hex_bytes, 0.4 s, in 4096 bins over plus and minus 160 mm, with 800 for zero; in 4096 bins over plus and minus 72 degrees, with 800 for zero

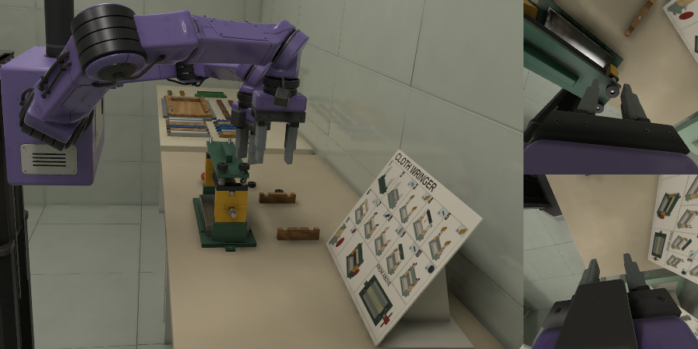R 49 303 1013, 0 100 0, 98 0 19, 46. L -3 380 1253, 0 100 0, 60 0 -80, 40. Base. Camera 605, 3 32 95, 100 -8 0

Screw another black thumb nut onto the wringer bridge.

800800800800800800823B9E5898B17FA80371C88E800800800
